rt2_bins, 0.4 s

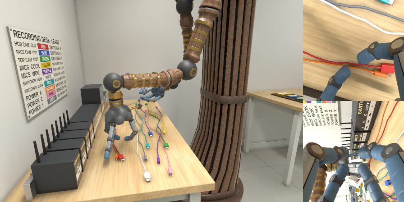R 438 -6 174, 85 50 -16, -46 56 -69, 31, tips 0 -25 179, 25 0 179, 0 25 179, -25 0 179. L 586 367 48, -7 -10 -99, -90 43 2, 24, tips 0 22 163, 146 0 158, 0 -21 163, -144 0 159. Base. Camera 556 1164 436, -14 -96 -25, -99 15 -3

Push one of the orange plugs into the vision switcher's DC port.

0 128 128 128 128 128 128 215 128 128 128 128 128 128 128 128 128 128 128 128 158 188 131 142 119 184 224 128 128 128 128 128 128 128 128 128 128 128 128 128 128 128
